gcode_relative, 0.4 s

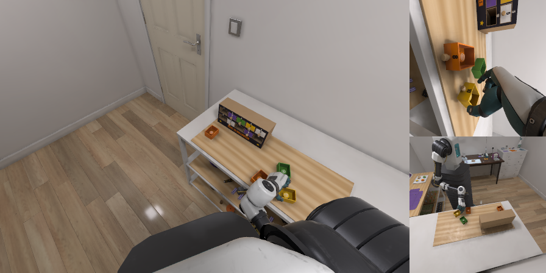R 195 -420 55, -39 -53 -75, 81 -59 0, 42, tips 15 8 124, 15 86 125, 7 44 74, -10 40 66, -22 39 60. Base. Camera 60 -28 745, 59 -19 -78, -31 -95 0

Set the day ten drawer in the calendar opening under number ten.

G91 G1 X-1.0 Y-1.3 Z-17.3 A0.0 B0.0 C0.5 S42.6
